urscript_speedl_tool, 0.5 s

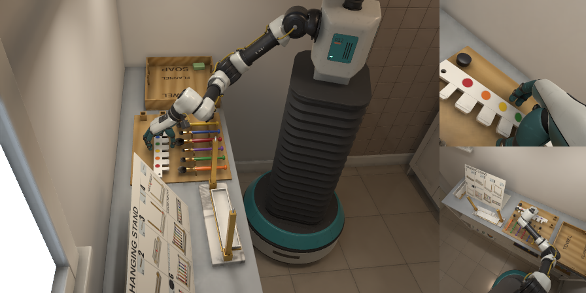R -165 978 1051, 0 100 1, -99 0 -12, 66, tips 15 7 125, 24 87 126, 6 87 125, -10 40 66, -21 39 59. Base. Camera 1016, 4 68 73, 100 -6 0

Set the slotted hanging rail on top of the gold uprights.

speedl(in_tool([-0.001, 0.001, 0.011, 0.00, 0.00, 0.00]), a=5)
rq_move(80)
set_thumb([0.000, 0.000, 0.000])
set_index([0.000, 0.000, 0.000])
set_middle([0.000, 0.000, 0.000])
set_ring([0.000, 0.000, 0.000])
set_little([0.000, 0.000, 0.000])
set_base([0.000, 0.000, 0.000])
